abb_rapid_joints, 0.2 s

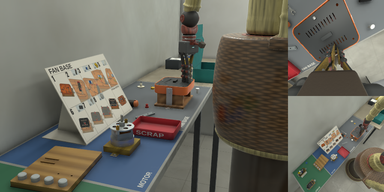R joints 36 27 43 94 0 17 -17, 422 -284 119, -1 0 -100, -32 -95 0, 7. Torso joints 413. Base. Camera -88 995 414, 49 -83 -27, -86 -51 0
MoveAbsJ [36.0,26.7,43.0,93.9,0.2,16.6,-17.3], vmax, fine, tool0;
g_MoveTo 7.2;
Set_torso [413.1];
Set_base [0.0,0.0,0.0];

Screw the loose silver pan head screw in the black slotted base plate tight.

MoveAbsJ [36.4,26.6,43.2,93.8,-0.3,16.2,4.0], vmax, fine, tool0;
g_MoveTo 0.0;
Set_base [0.0,-0.1,0.0];
